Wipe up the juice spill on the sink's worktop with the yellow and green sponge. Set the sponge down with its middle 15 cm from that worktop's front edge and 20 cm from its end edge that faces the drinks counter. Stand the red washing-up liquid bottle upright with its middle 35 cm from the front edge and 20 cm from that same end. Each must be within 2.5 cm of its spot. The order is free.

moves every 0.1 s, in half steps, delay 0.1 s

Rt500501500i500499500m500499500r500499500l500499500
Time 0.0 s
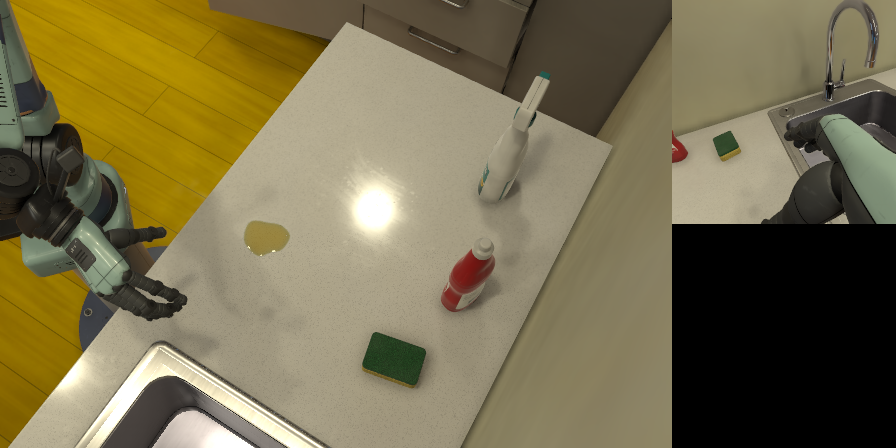C563 R443715343568571519534493406096t515488623i521606624m504606625r487607622l472604602e367667448

R511502499t500512501i500488501m500488500r500488500l500491505
R528506500497498500500t500512501i500486501l500492504
R558512498497494500500t500507501i500494501m500489500r500489500
R589518497494490501500t500505500i500497500l501496502
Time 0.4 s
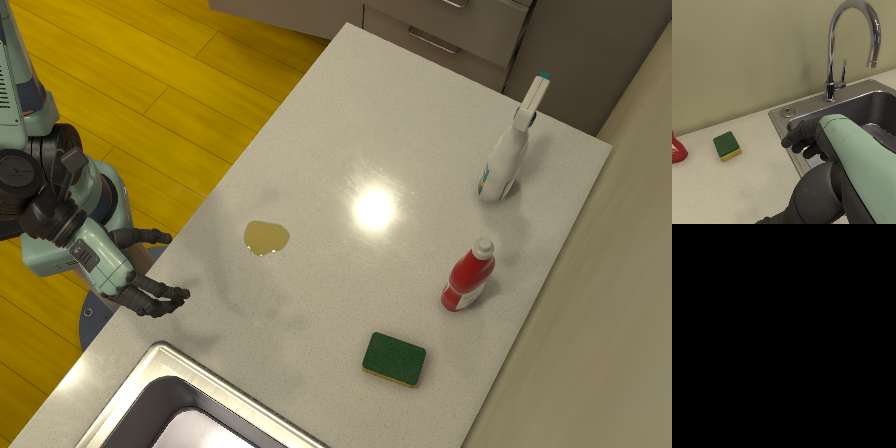C563 R446716343568571519535492407080t515499624i521593626m504594625r487595622l472594607e366666446

R616524493494488501500t500505500i500498500m500499500
R632528496492488501500t500513501i500493500m500499500
R639528493492488501500t500504500i500499500m500498500
R640530495492486501500t500497500m500499500
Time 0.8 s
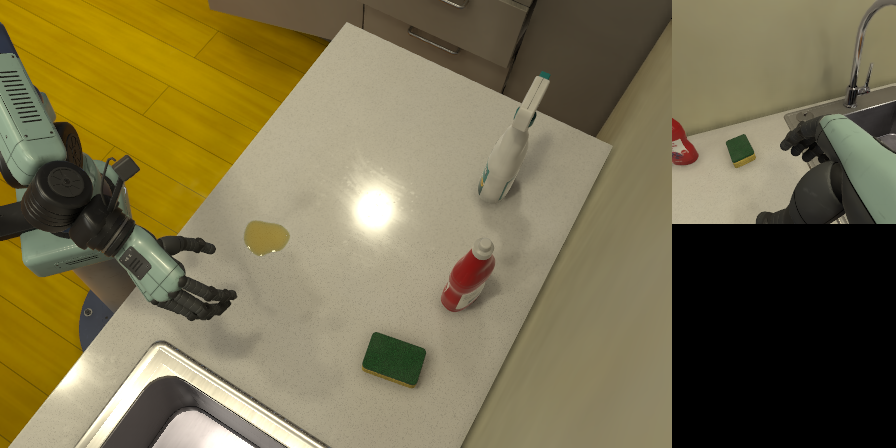C563 R465720342566572521541489410067t515508625i521589626m504592625r488592622l473594608e365663431

R643530494492486501500
R643530494491486498500
R644528493491486498500
R644528493491488498500
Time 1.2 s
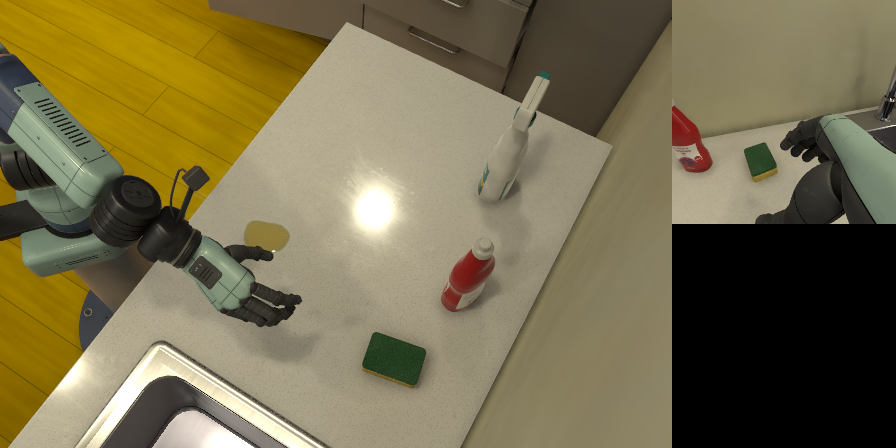C563 R487724341564574523548485414074t515502625i521591626m504591625r488592622l473594608e369662408

R646528494490488500500
R645530496490488500500
R645532496492486501500
R644532493492486501500
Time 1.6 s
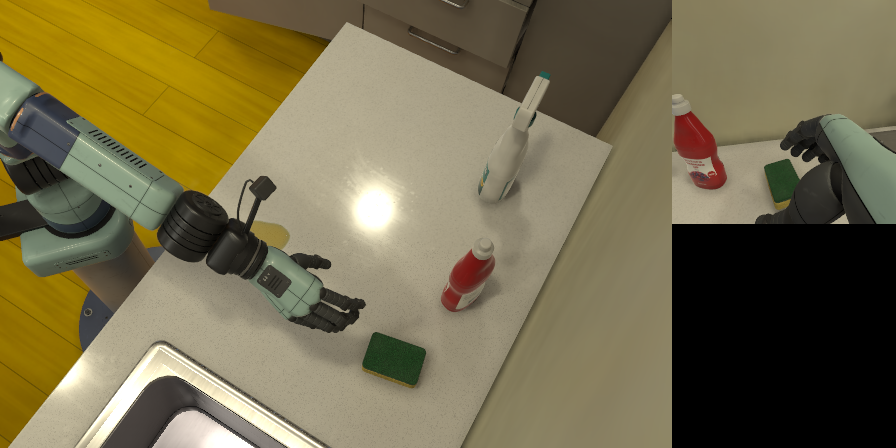C563 R510729341562575524555482418074t515502625i521591626m504591625r488592622l473594608e382666392

R642530493492486501500
R634528493492488501500
R615524495493490499500
R591520496493492499500
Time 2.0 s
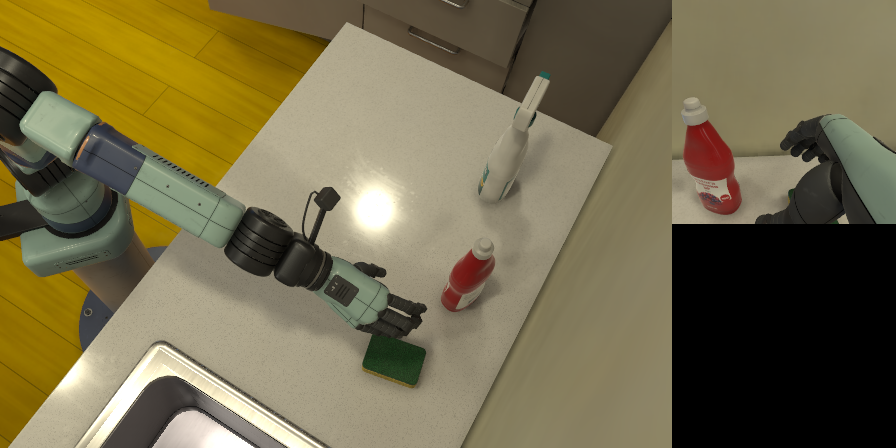C563 R531733340559576526561479423074t515502625i521591626m504591625r488592622l473594608e399673384

R558512498
R531506499
hold
R501500498500500500500
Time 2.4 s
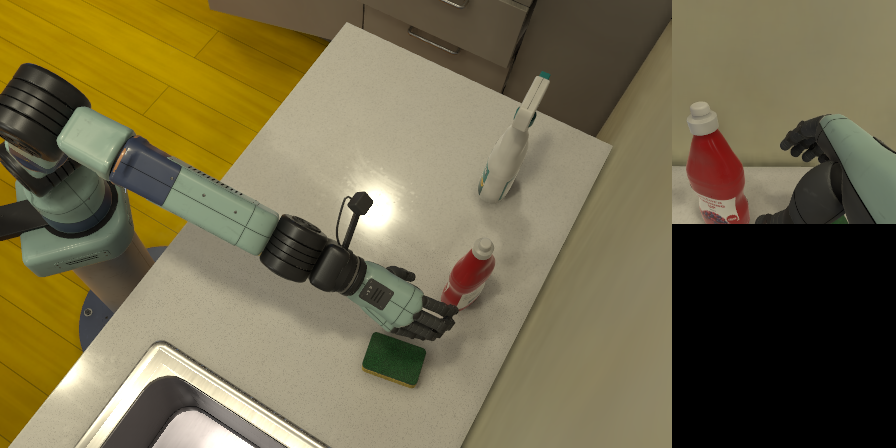C563 R539735340559577526562477425074t515502625i521591626m504591625r488592622l473594608e406677382

hold
hold
R512506507
R525510517
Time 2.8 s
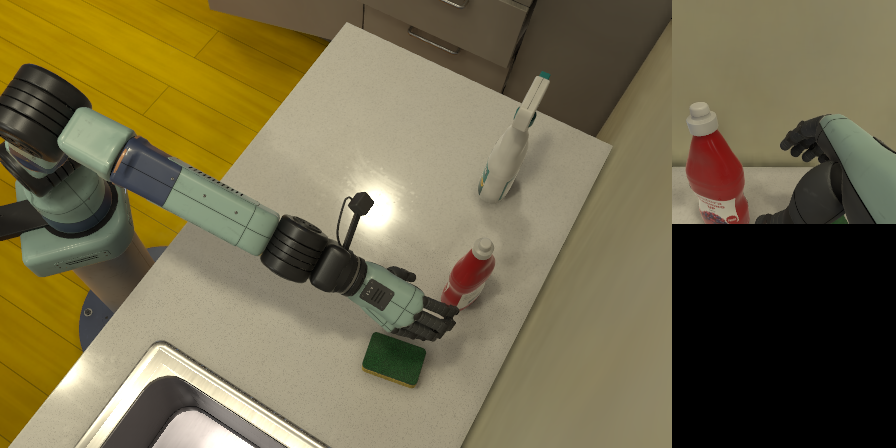C563 R539735340559577526562477425074t515502625i521591626m504591625r488592622l473594608e406677382

R546520532500498500500
R560526543500496500500
R568530550
R567530551
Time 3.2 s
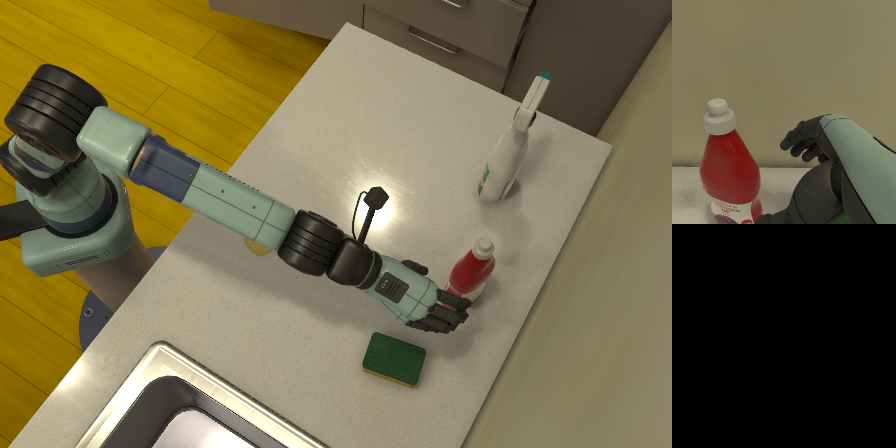C563 R547738345558577527564477426074t515502625i521591626m504591625r488592622l473594608e413680384

R559526545500498500500
R550522540
R541518533
R533514529
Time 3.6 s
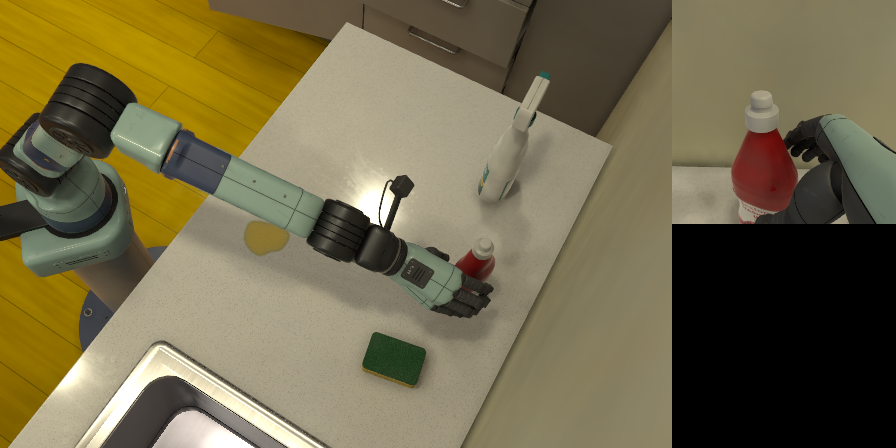C563 R556742352558577527564478427074t515502625i521591626m504591625r488592622l473594608e420683388

R522510520
hold
hold
hold
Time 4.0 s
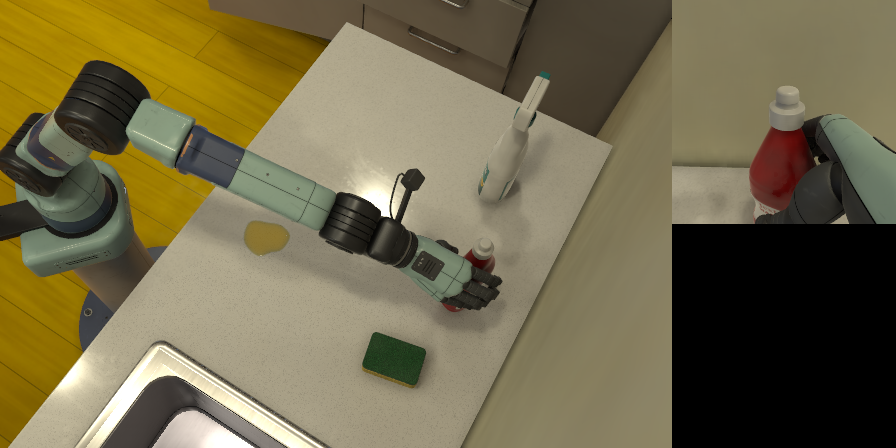C563 R558744355558577527564477427074t515502625i521591626m504591625r488592622l473594608e423684390

R500500500
hold
Rt500503500i500496500m500495500r500496500l500496501
hold
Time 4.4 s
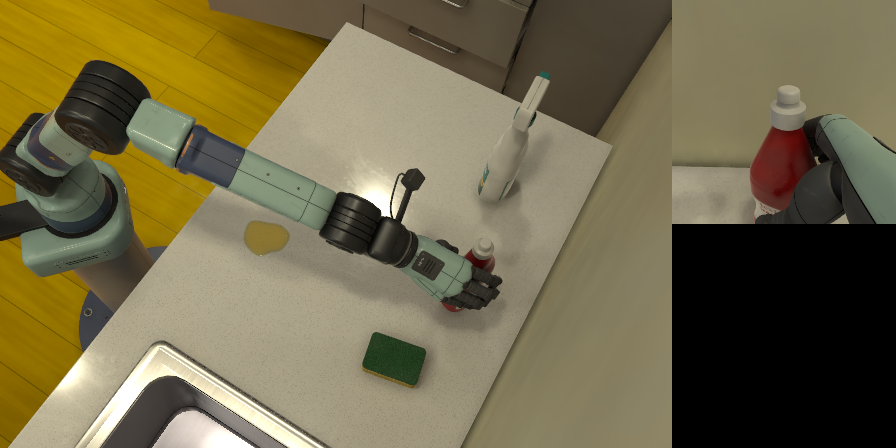C563 R558744355558577527564477427073t515503625i521590626m504590625r488591622l473592608e423684390

Rt500503500m500495500r500496500l500494501
Rt500503500i500496500m500495500r500495500l500493501
Rt500503500m500495500r500495500l500494500
Rt500503500i500496500m500495500r500495500l500495500
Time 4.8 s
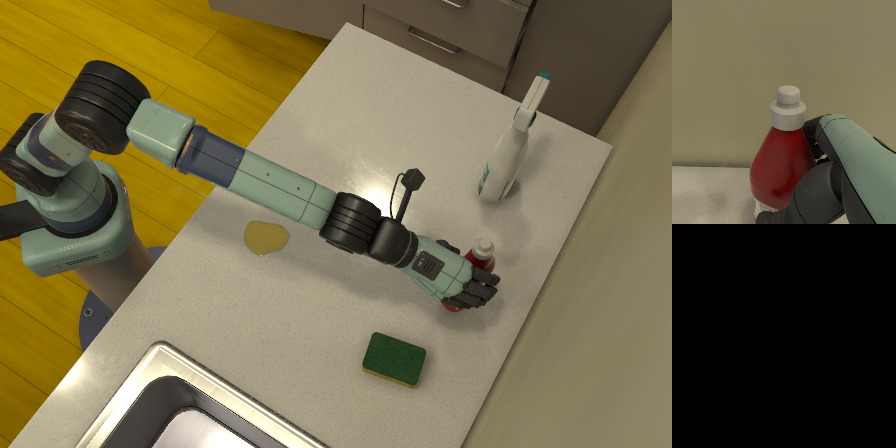C563 R558744355558577527564477427063t515507625i521585626m504583625r488585622l473584609e423684390

Rt500503500i500496500m500495500r500495500l500496500
Rt500504500i500496500m500495500r500495500l500495500
Ri500495500m500495500r500495500l500495500
Rt500504500i500495500m500498500r500495500l500495500
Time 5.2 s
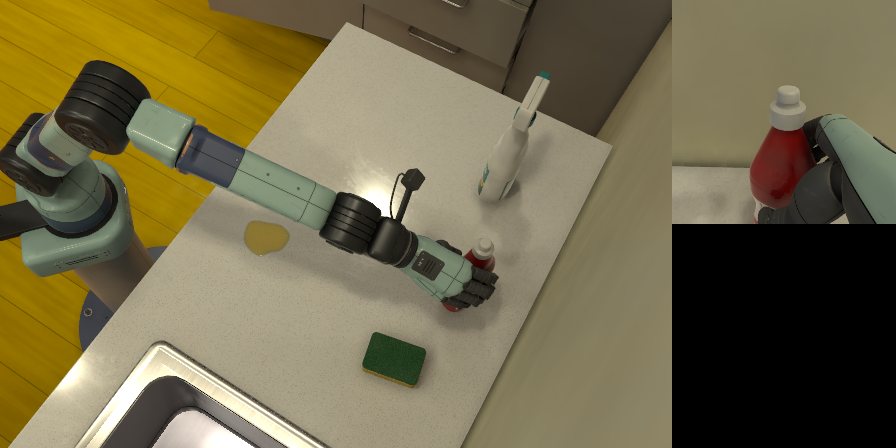C563 R558743355558577527564477427053t515511625i521579626m504577626r488578622l473577609e423684390

Rt500504500i500495500m500501500r500495500l500495500
Rt500504500i500500499m500501500r500495500l500495500
Rt500505500i500501500r500495500l500495500
Rt500505500r500494500l500495500
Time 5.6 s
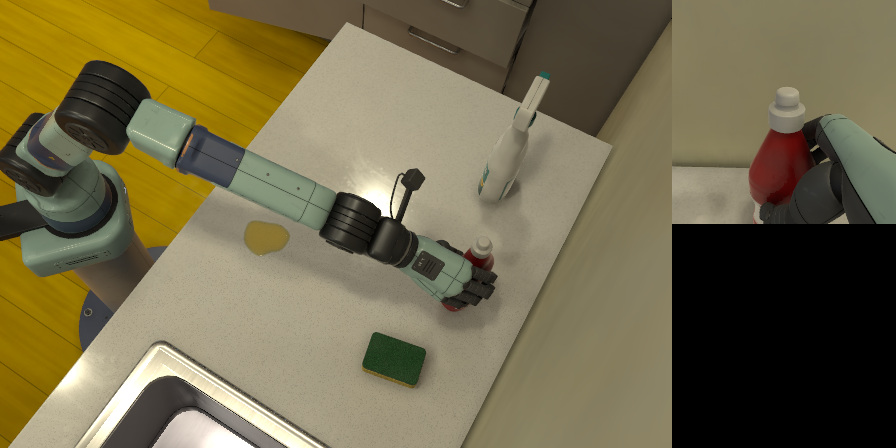C563 R558744355558577527564477427049t515514625i521579625m504578626r488573622l473571609e423684390

Ri500497500m500498500r500499500l500503500
Rt501513498i500492499m500496499
Rt501521495i500488498m500494498
Rt501523495i500488498m500494498r500498499
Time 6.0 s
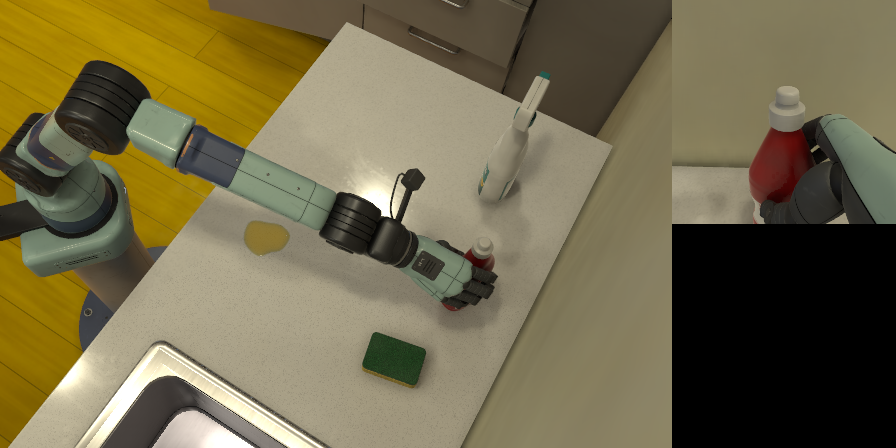C563 R558744355558577527564477427046t516517624i521578625m504577625r487573622l472574609e423684390

Rt501524495i499485498m500492499r500494498l500498500
Rt501523495r500495499l500498500
hold
hold
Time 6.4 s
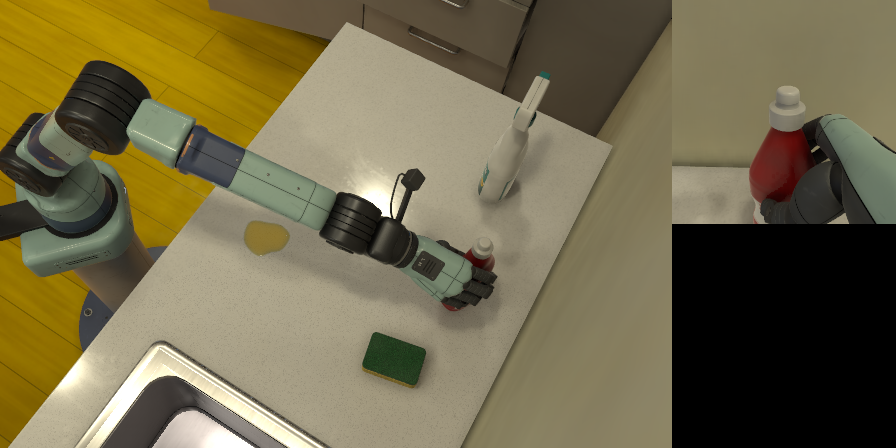C563 R558744355558577527564477427045t516517624i521578626m504576626r487572622l472572609e423684390

R500490500
R500478500
R498462506
R496450512
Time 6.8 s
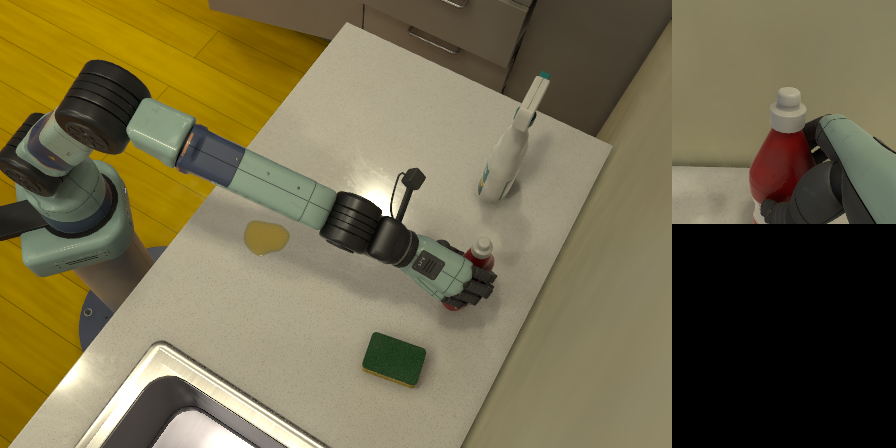C563 R558742355558577527564478427045t515517624i520577626m504576626r487572622l472572609e423684390

R493452515
R493458515
R495472509
R496484505
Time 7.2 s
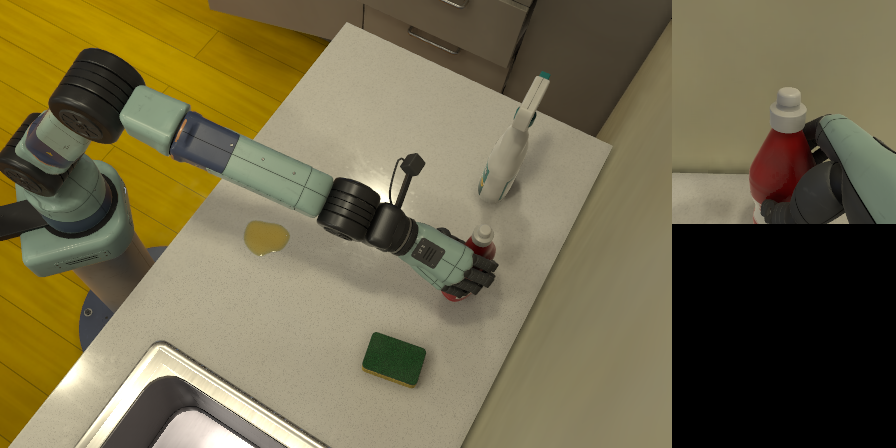C563 R558736357558577527564477427045t515517624i520577626m504576626r487572622l472572609e421682393

hold
hold
hold
R495496519500504500500
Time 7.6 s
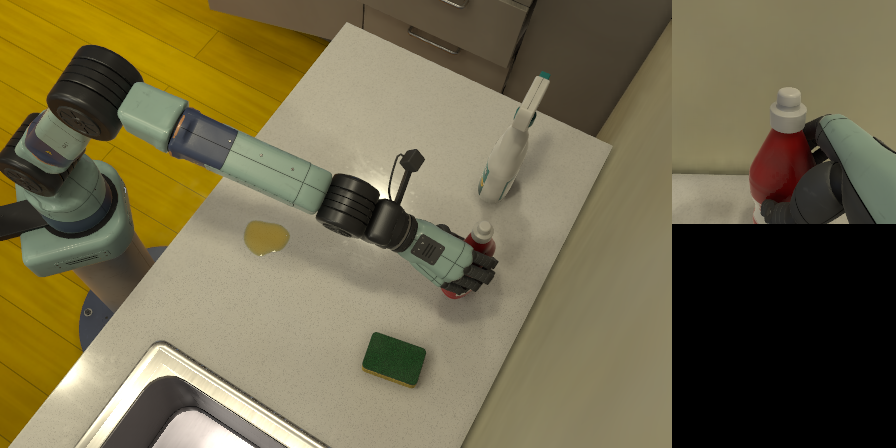C563 R557735357558577527564477427045t515517624i520577626m504576626r487572622l472572609e421681394

R489498540500510500500e495482555
R481498575500518500500e492474599
R475498595500524500500e491474636
R472498611499528502500e491482662
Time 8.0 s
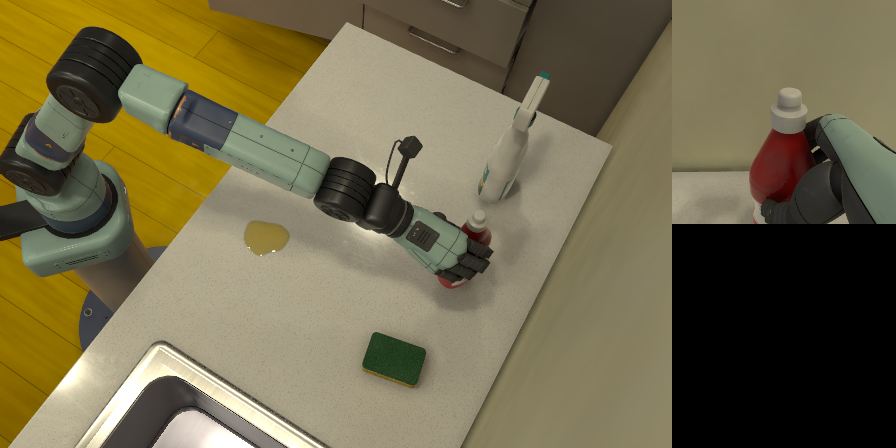C563 R555735366560577523559478422045t515517624i520577626m504576626r487572622l472572609e420678405

R473496617499530502500e490494672
R476494622499532502500e490506672
R482494631500534500500e490524675
R490494643498538499500e493540674
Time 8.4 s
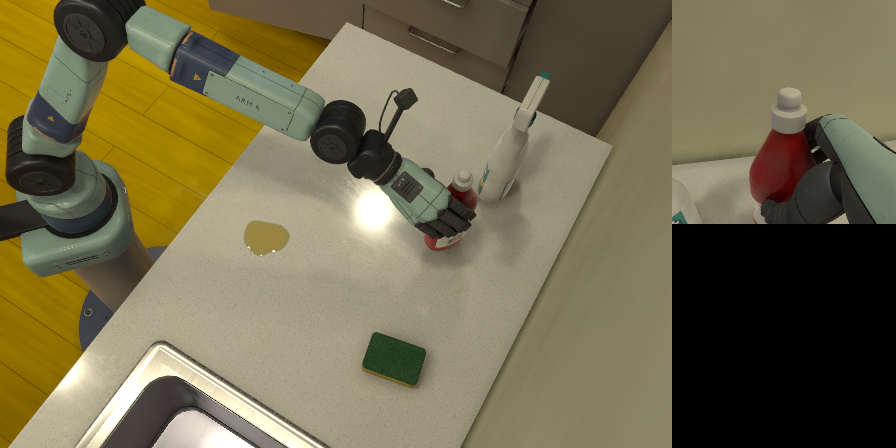C563 R552735384562577513545478414045t515517624i520577626m504576626r487572622l472572609e418678432

R501494649497538500500t501524495i500487498e500558666
R512494654497540500500e509570648
R523494650497538500500
R531500643497536500500
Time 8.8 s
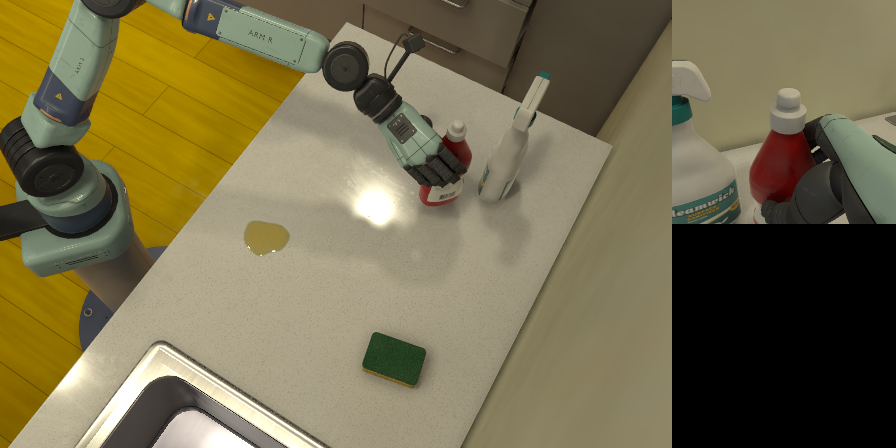C563 R553735407563577499527478406045t514517625i520577626m504576626r487572622l472572609e419688456

R532508623499528502500
R526520595500520500500
R515532564
R508540535
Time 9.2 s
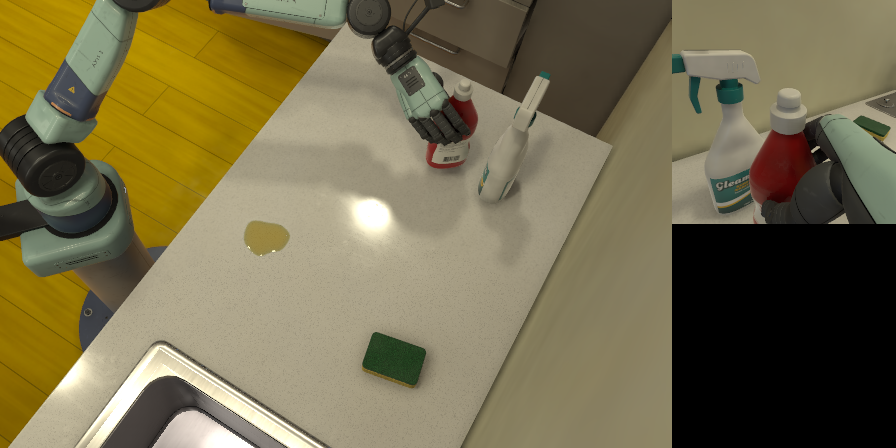C563 R557738424563577491514477404045t514517625i520577626m504575626r487572622l472572609e424699465

R502540517
R499532507
R500520503
R500508500
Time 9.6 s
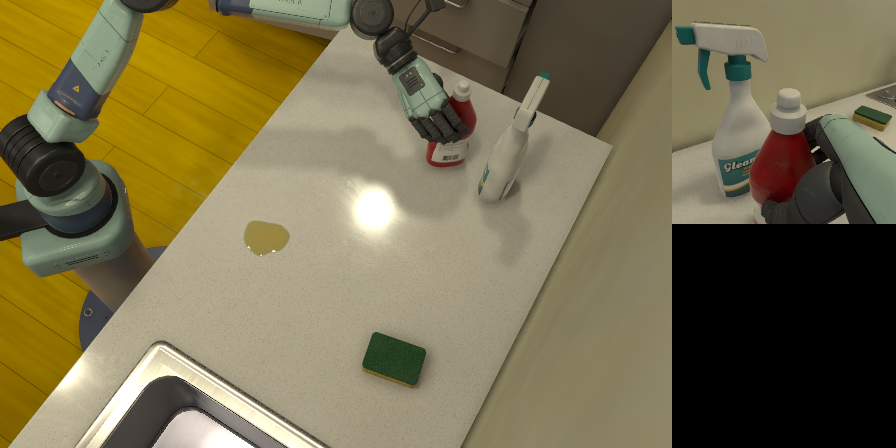C563 R557743426563577490513477404045t514517625i520577626m504575626r487572622l472572609e424701468

hold
hold
R500502500t501516498i500492499m500496499r500497499
Rt500504500i500498500m500499500r500499500
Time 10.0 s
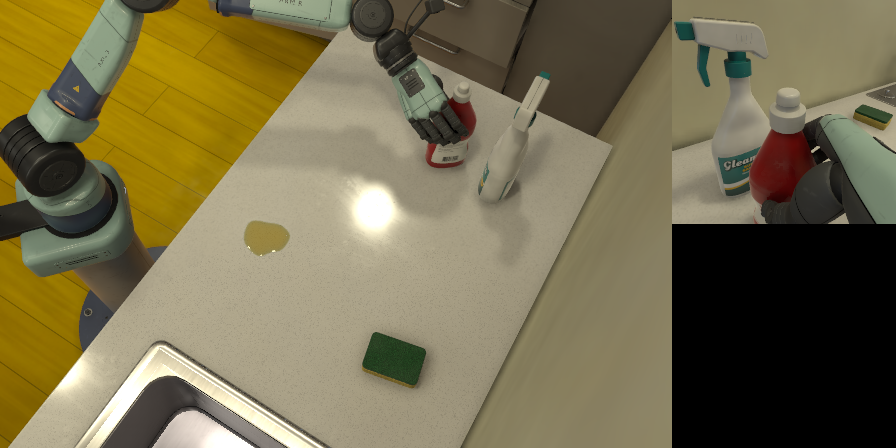C563 R557743426563577490513477404045t515516625i521577626m504576626r487572622l472572609e424701468

Rt500499500i500502500m500502500r500502500l500502500
Rt500497500i500504500m500504500r500504500l500504500
Rt500494500i500506500m500507500r500509500l500509500
Rt500486499i500514499m500514499r501515500l501516500
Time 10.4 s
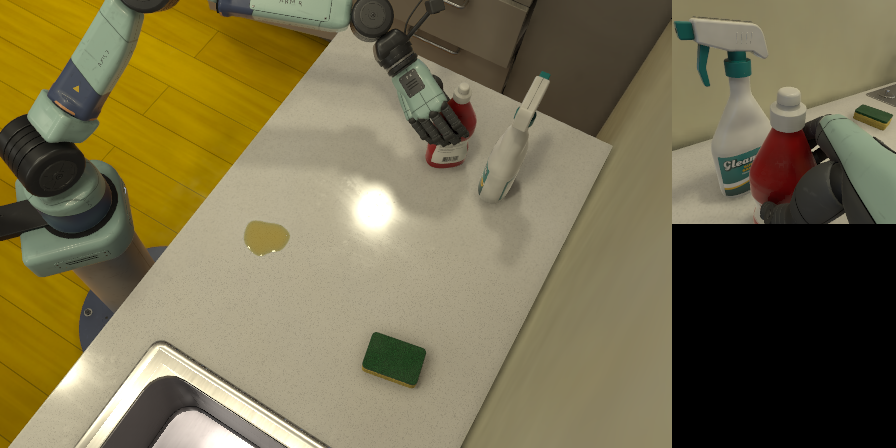C563 R557744426563577491513477404053t515513625i521581626m504580626r487577622l472577609e424702468

Rt500490499i500511499m500510499r501514500
Ri500505500
Rt500499500i500499500l500503499
Rt500501500
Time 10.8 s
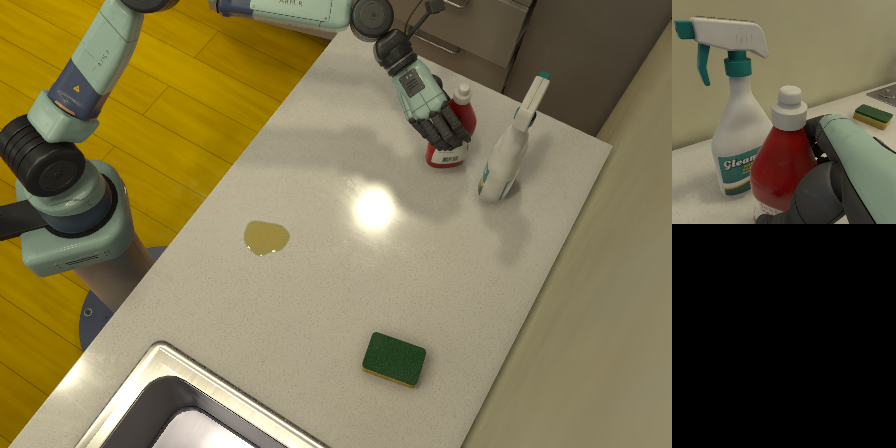C563 R557744426563577490513477404073t515503624i521591625m504590625r488591622l473590609e424702468

hold
hold
R481494498t501499500i500501500m500501500r500501500l500501500
R460486496t501494500i500506500m500506500r500506500l500505498
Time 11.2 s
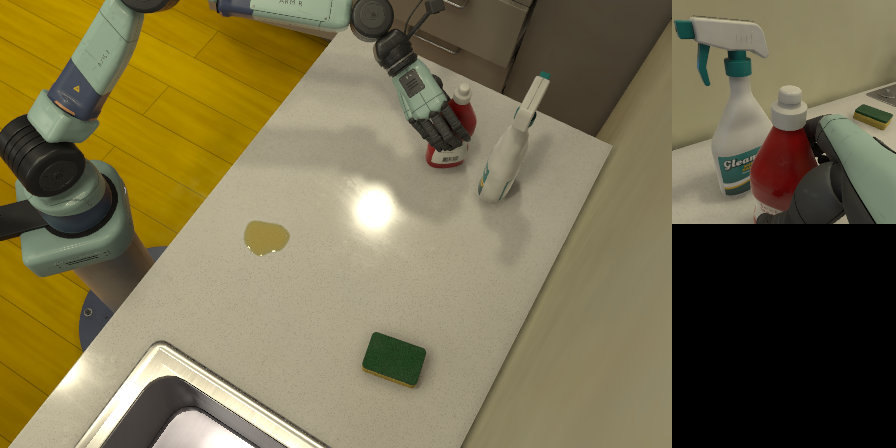C563 R557744426563577490513477404072t515504624i521590625m504590625r488591622l473592608e424701468

R425474488
R401468479
R394472456500502500500
R405482426499506502500
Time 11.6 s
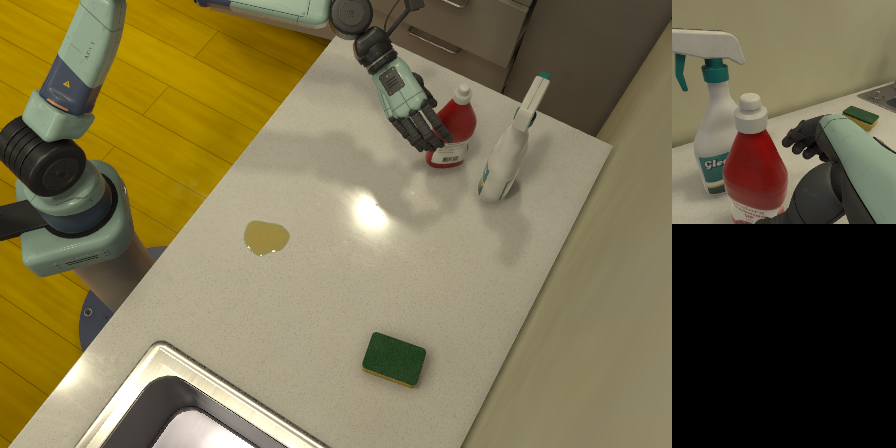C563 R544739423563577491514477404083t515498624i521596625m503596625r488597622l473597606e412693470

R427498395500514500500
R449510375500518500500
R462518362500522500500
R467520356500522500500
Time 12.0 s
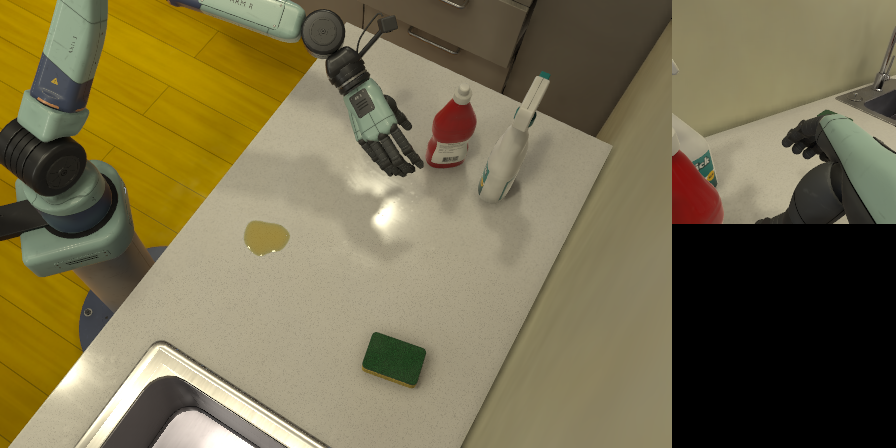C563 R534740402562577485504477403083t515498624i521596625m503596625r488597622l473597606e409689468

R469520354500524500500
R469522354500524500500
R469520357500524500500
R467522356500524500500
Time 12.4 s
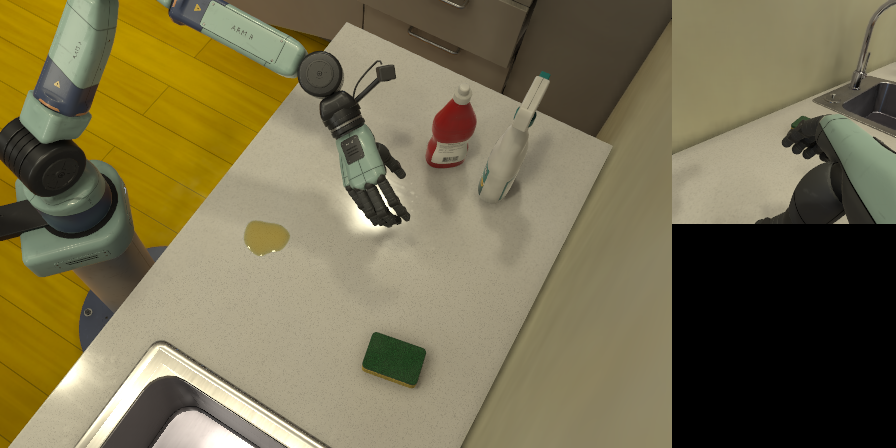C563 R529743382560577478493477403083t515498624i521596625m503596625r488597622l473597606e415690463

R467522356500522500500e549506452
R469522354500522500500
R470520355500522500500
R469520357500524500500
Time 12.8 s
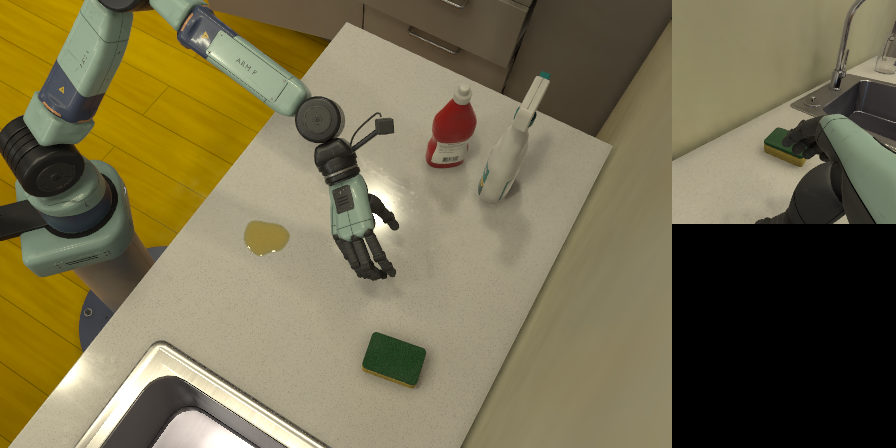C563 R524746359557577471482477404083t515498624i521596625m503596625r488597622l473597606e423691455

R469518360501524498500
R471520367501522498500
R475516390500518500500
R482512417500512500500
